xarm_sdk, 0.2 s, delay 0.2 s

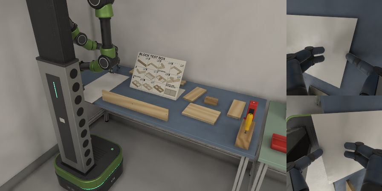R 87 90 15, 34 0 -94, 94 0 34, 48, tips 0 -35 131, 12 30 131, -12 30 131. L 537 88 16, -33 0 -94, 94 0 -33, 48, tips 0 35 131, 12 -30 131, -12 -30 131. Base. Camera -997 -1123 905, 75 44 -50, 50 -86 -1
right.set_servo_cartesian([86.6, 89.5, 15.0, 160.3, 0.0, 89.9])
right.set_gripper_position(324)
right.move_thumb(0.0, -35.0, 130.8)
right.move_index(11.5, 30.2, 130.9)
right.move_middle(-11.5, 29.9, 130.5)
left.set_servo_cartesian([537.3, 87.9, 16.0, -160.5, 0.2, 89.8])
left.set_gripper_position(324)
left.move_thumb(0.0, 35.4, 130.9)
left.move_index(11.5, -29.9, 131.0)
left.move_middle(-11.5, -29.8, 130.9)
base.move(0.0, 0.0, 0.0)

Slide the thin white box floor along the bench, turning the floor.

right.set_servo_cartesian([99.8, 95.3, 16.3, 160.3, 0.1, 94.9])
right.set_gripper_position(222)
right.move_thumb(0.0, -25.0, 128.1)
right.move_index(11.5, 30.3, 130.8)
right.move_middle(-11.5, 30.1, 130.5)
left.set_servo_cartesian([542.6, 130.7, 14.8, -159.9, 0.2, 94.8])
left.set_gripper_position(223)
left.move_thumb(0.0, 25.6, 128.1)
left.move_index(11.5, -30.0, 130.9)
left.move_middle(-11.5, -29.9, 130.8)
